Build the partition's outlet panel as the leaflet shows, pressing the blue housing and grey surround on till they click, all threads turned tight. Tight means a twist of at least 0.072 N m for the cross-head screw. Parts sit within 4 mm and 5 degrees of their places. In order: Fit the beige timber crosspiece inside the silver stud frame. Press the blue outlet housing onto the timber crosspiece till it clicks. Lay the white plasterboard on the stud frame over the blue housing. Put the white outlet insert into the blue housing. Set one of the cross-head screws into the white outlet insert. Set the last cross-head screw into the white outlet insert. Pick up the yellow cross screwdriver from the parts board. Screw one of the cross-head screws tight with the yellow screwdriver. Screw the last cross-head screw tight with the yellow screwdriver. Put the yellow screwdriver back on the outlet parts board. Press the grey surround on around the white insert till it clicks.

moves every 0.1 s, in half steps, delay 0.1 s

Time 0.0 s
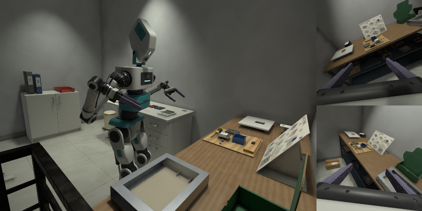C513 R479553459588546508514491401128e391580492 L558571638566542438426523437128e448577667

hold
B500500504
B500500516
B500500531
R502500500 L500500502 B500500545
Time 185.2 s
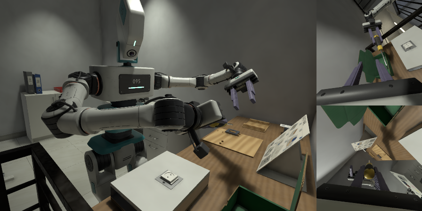C513 R556540371567523570432557546033e440536348 L583529391476548416437558551051e575519514

R516480518513500487500 L439500524
R506488516 L452500519
R502494509500500500500 L470500513
L484500506
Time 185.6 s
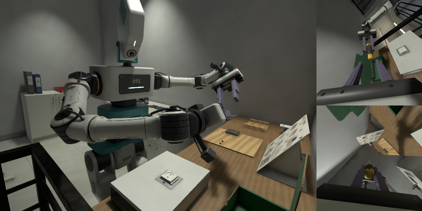C513 R559537375569511572437558551033e443541351 L571529396476548416437558551051e574519522

R500500500
L498500500
hold
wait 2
L493512478
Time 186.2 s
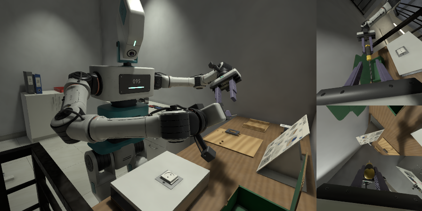C513 R560536375568511572437558551033e443541351 L570529396476548416437558552051e574519523

L486524457
L484530449
L487528452
L489522460
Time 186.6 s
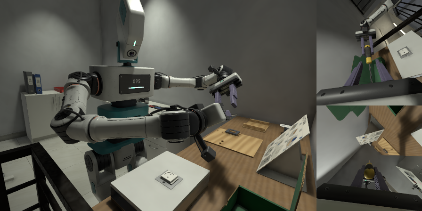C513 R560537375568511572437558551033e443541351 L567534387475548416437558552051e575521517

L491516467498500500500
L493512478
L495508486
L498504493500500500500
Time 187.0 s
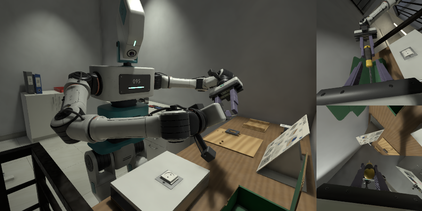C513 R560537375568511572437558551033e443541351 L565537381475548416437558552051e575522511

hold
hold
L502500500500500500460
L502500500500500500460
L500500500500500500460
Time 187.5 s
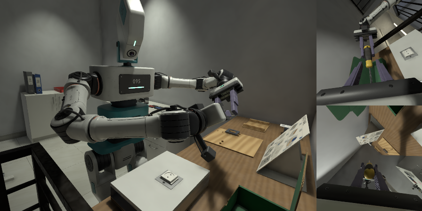C513 R559536375568511572437558551033e443541351 L565538380475548416437558552051e575522510

hold
L500500500500500500460
L500500500500500500473
hold
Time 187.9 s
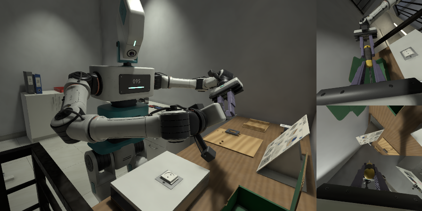C513 R560537375568511572437558551033e443541351 L565538380475548416437558552026e575522510

hold
hold
hold
R500500500500500498518
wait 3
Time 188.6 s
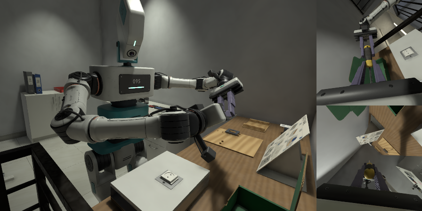C513 R560537375568511572437558551033e443541351 L565538380475548416437558552026e575522510

hold
R500500500 L500498500
R487498487
R462494460
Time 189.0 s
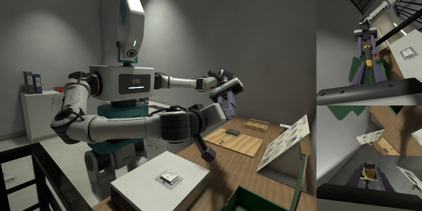C513 R559536375568511572437558551051e443541351 L565538380475548416437558552026e575522510

R446490442
R441490438
R455492456
R480496481
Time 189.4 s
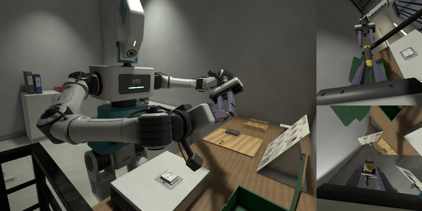C513 R548535362569511572437559551051e436540348 L565538380475548416437558552026e575522510

hold
R502500500
hold
Le501486504
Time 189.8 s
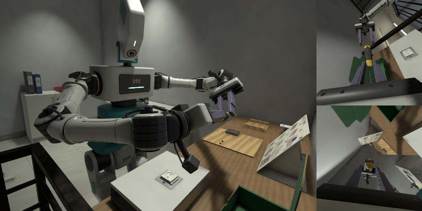C513 R547534361569511572437559551051e435539348 L565538380475548416437558552026e575522510

Re502500500 Le501468506
Le499458506
Re500494498 Le497458505
L500500502e497458505
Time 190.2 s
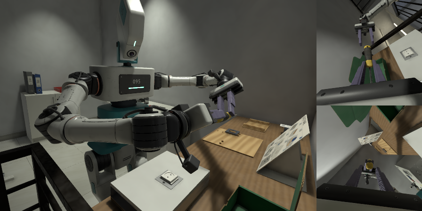C513 R547534361568511572437558551051e435540348 L565538380475548416437558552026e575516511

R500498500500500500500 Le495454503
R500502500 Le494458501
Le494462499
Le494468499
